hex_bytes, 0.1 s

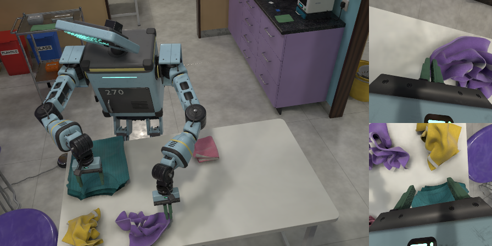R -455 1183 1001, 1 99 -11, -99 -1 -12, 81. L -128 1313 912, 6 93 -36, -99 0 -16, 5. Base. Camera 2172, -3 65 76, 100 5 0

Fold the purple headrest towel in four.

7BB7F47D681F8417424CA80080974480280C801F0B800800800
